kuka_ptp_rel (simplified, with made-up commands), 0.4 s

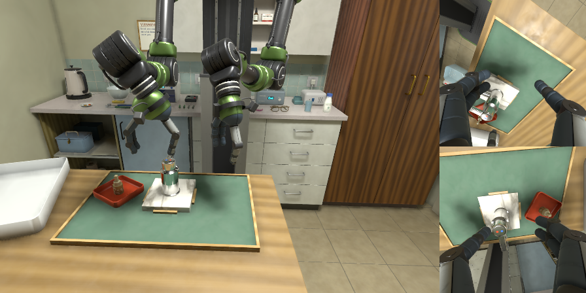R joints 1 17 93 37 -110 103, 549 -183 1066, -6 -9 -99, 0 -100 9, 74, tips 0 -46 145, 12 45 147, -12 45 147. L joints -31 13 97 -28 -90 -129, 518 7 1054, -9 -4 -99, 90 42 -10, 75, tips 0 46 146, 12 -45 147, -12 -46 147. Torso joints 816. Base. Camera 1117 4 1343, -90 -2 -43, -3 100 2

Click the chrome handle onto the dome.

END
